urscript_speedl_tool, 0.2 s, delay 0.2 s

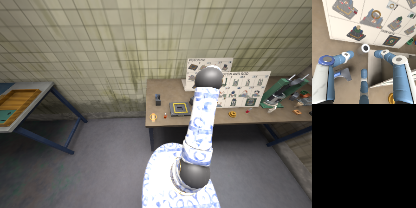R 418 608 686, 23 76 60, 94 -1 -34, 57, tips 0 -36 146, 32 18 146, -31 19 146. Base. Camera 752, 0 77 63, 100 0 0

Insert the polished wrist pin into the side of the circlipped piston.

speedl(in_tool([0.020, 0.002, 0.068, -0.21, -0.37, -0.58]), a=5)
rq_move(154)
set_thumb([0.000, 0.000, 0.000])
set_index([0.000, 0.000, 0.000])
set_middle([0.000, 0.000, 0.000])
set_base([0.000, 0.000, 0.00])
